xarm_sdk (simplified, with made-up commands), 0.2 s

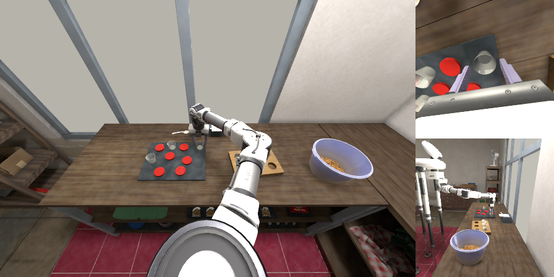R 848 42 829, -1 0 -100, -6 -100 0, 65. Base. Head -1 45. Camera 251 -1 1456, 70 -1 -71, -1 -100 0
arm.set_servo_cartesian([847.7, 41.6, 828.9, -180.0, 0.3, -3.2])
arm.set_gripper_position(503)
base.move(0.0, 0.0, 0.0)
head.move(-0.8, 45.2)

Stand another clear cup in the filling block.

arm.set_servo_cartesian([847.6, 41.6, 816.1, -180.0, 0.3, -3.2])
arm.set_gripper_position(465)
base.move(-0.2, 0.1, 0.0)
